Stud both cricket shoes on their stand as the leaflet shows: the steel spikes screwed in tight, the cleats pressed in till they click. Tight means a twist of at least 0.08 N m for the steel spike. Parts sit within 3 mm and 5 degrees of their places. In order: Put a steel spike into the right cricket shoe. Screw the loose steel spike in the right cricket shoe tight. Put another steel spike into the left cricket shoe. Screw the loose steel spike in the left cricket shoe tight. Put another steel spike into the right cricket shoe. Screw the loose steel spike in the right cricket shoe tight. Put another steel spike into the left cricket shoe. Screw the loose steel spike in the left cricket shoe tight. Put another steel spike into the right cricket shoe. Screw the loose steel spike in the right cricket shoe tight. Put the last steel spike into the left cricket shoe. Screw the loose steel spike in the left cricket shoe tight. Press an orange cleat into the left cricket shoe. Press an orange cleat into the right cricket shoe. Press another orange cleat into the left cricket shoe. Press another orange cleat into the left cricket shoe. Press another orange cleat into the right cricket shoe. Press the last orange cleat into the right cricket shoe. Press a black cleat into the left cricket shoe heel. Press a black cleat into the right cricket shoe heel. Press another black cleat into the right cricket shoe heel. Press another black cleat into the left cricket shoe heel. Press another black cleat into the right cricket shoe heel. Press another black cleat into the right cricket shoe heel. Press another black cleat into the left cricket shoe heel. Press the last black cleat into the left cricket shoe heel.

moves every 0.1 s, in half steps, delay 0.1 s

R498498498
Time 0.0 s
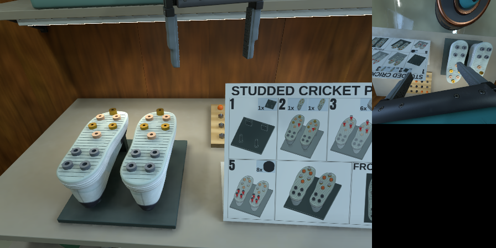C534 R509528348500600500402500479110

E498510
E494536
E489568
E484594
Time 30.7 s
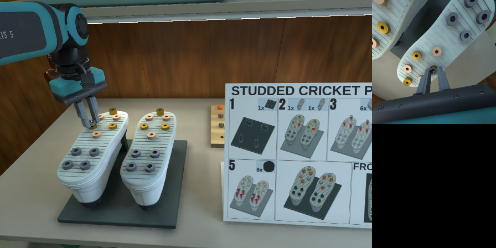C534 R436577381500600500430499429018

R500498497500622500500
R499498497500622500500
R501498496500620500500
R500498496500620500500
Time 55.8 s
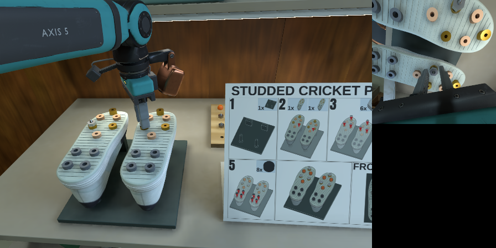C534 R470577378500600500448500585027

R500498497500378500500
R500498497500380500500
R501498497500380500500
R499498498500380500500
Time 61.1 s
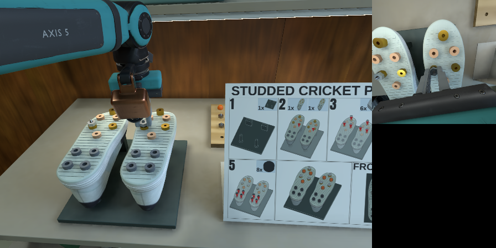C534 R470577378500600500600500499018

hold
hold
R500498498500456500510
R500498498500410500509
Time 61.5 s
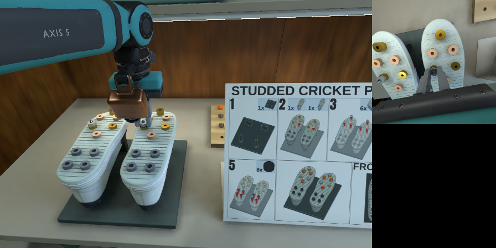C534 R470577378500600500600500497018

R500498498500382500500
R498496498502378500500
R499496497502378501500
R500498497500380500500
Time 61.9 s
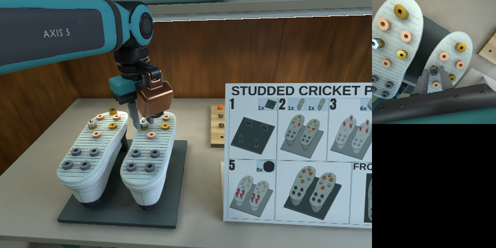C534 R470577378500600500575500567027

R499498499501380499500
R499498498502380499500
R499498498502378499500
R500498498500378500500
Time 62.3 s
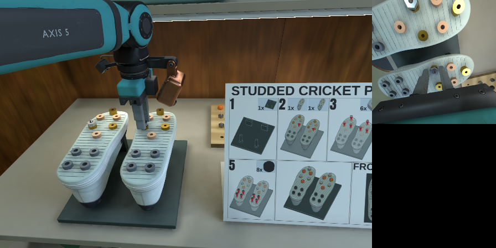C534 R470577378500600500504500600027

R500498498500378500500
R501498498500380500500
R499498497501380498500
R500498497501380498500
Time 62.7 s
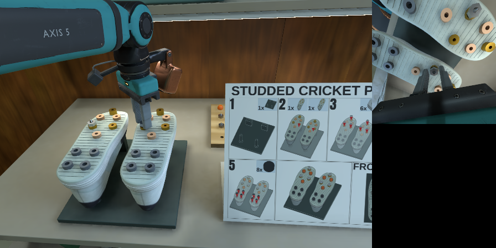C534 R470577378500600499431500572027

R499498498500378500500
R499498498501378502500
R499498498501380502500
R500498496500380500500
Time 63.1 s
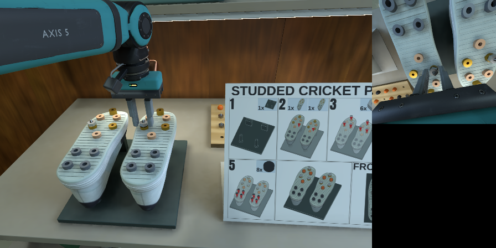C534 R470577378500600500400500500027

R500498498500380500500
R501498498500378500500
R501498498500378500500
R498498499500378500500
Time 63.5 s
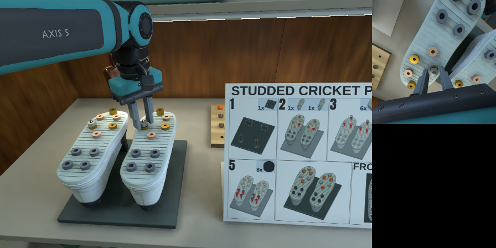C534 R470577378500600500431500428027

R499498498500380500500
R499498498500380500500
R499498498500380500500
R500498498500386500500
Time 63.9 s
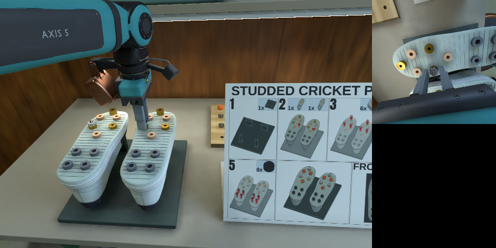C534 R470577378500600500504500400027

R500498498500424500500
R499498497500466500500
hold
hold
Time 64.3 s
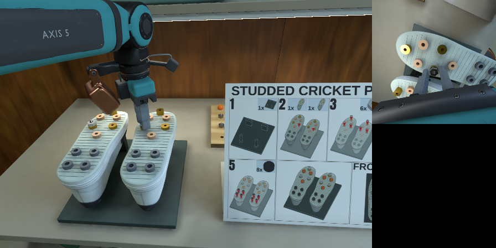C534 R470578378500600500546501411027

hold
R501496498500544500486
R501496498500590500500
R501498498500618500500
R500498498500622500500
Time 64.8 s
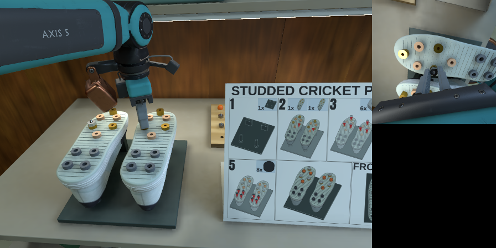C534 R470577378500600500522500402019

R500498498500622500500
R500498498500622500492
R499498498500620500500
R501498497500620500500
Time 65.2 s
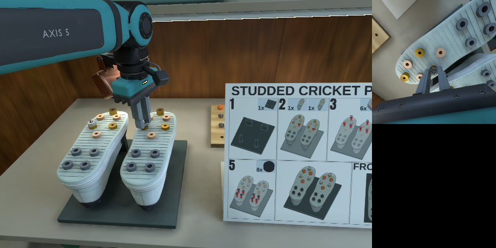C534 R470577378500600500453500412019

R500498497501620499500
R499498497501622498504
R499498497500622500500
R500498498500622500500
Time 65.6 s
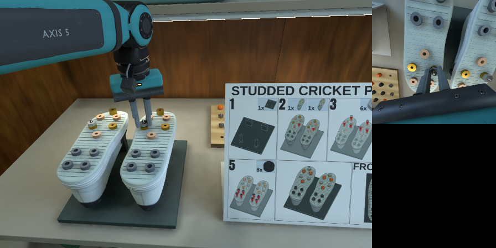C534 R470577378500600500402500482018

R500498498500620500500
R500498498500620500500
R499498498499622498500
R500498497500622500500
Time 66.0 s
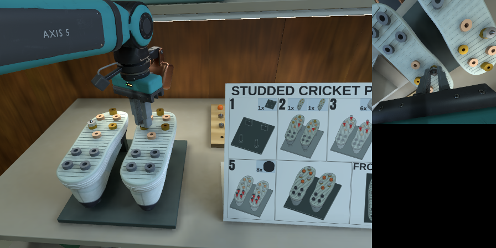C534 R470577378500600500419500559018

R500498497500622500500
R499496497500620500500
R499496497498620499500
R500496498498620500500
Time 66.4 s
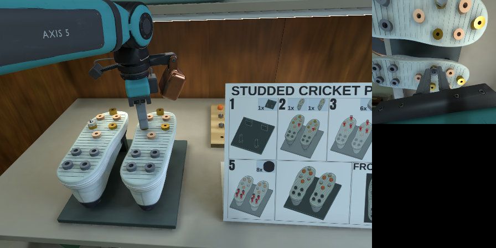C534 R470578378500600500487500599018

R500496498500622500500
R499496498500622500500
R499496498500622500500
R500496497500620500500
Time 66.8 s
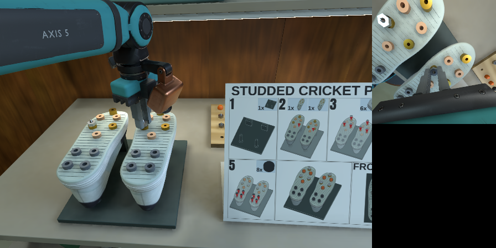C534 R470578378500600500562500578018

R500496497500620500500
R499496497499614502500
R499496498499578502500
hold
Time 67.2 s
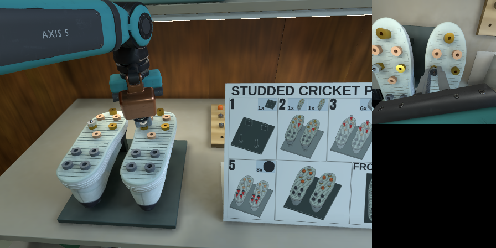C534 R470578378500600500599500511018

hold
R500496498500500500500
hold
hold
R500496498500456500510
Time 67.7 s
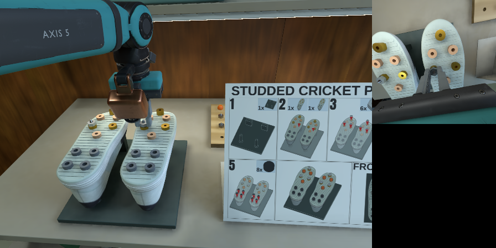C534 R470578378500600500600500495018

R500496498500410500509
R500498498500382500500
R498498498500380500500
R499498497500380500500
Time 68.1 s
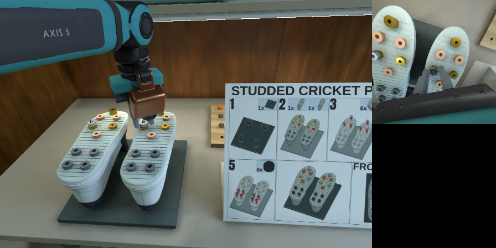C534 R470577378500600500587500550027

R500498497501378498500
R500498497501378499500
R499498498500378500500
R499498498500380500500
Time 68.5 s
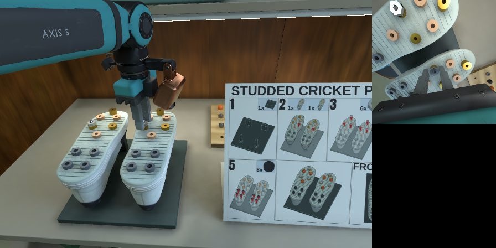C534 R470577378500600500524500597027

R500498498500380500500
R500498498502380500500
R499498498502378501500
R499498497500378500500
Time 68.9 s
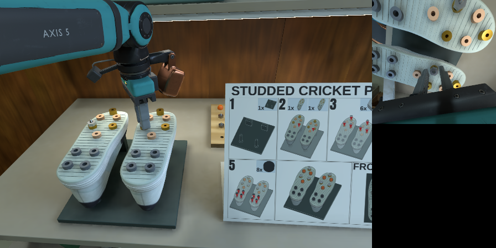C534 R470577378500600500447500585027

R500498497500380500500
R499498498500380500500
R499498498502380499500
R499498498502378499500
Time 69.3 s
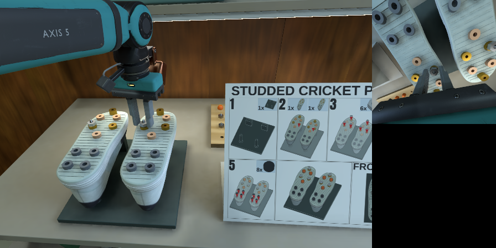C534 R470577378500600500402500520027

R500498498500378500500
R500498498500378502500
R501498498499380502500
R499498497500380500500
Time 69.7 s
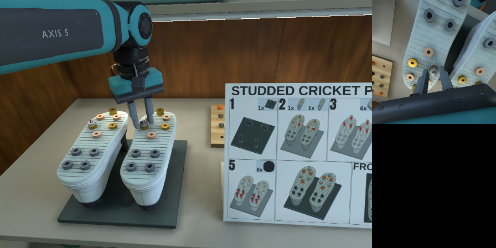C534 R470577378500600500418500443027

R500498497500380500500
R499498498500378500500
R499498498500378500500
R499498498500380500500
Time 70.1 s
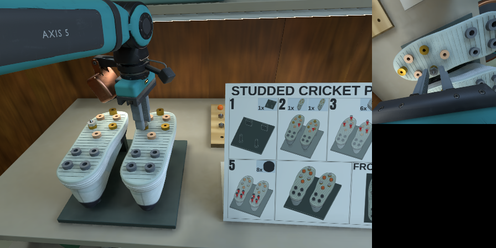C534 R470578378500600500484500401027

R500496498500388500500
R500496498500424500500
hold
R499498497500492500500
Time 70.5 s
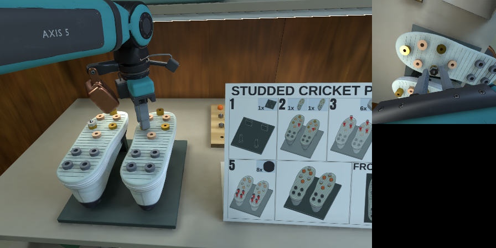C534 R470577378500600500545500411027

hold
hold
hold
R501498498500544500486
R501498498500586500500
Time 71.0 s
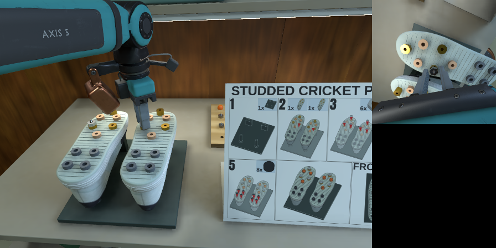C534 R470577378500600500546500411027

R501498498500610500500
R500498498500614500500
R500498498500614500493
R500498498500614500504
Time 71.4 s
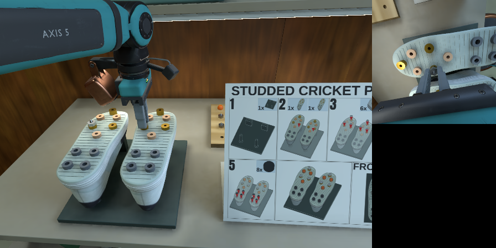C534 R470577378500600500485500401018

R499498498500614500500
R501498497500616500500
R500498497500616500500
R500498497500614500500
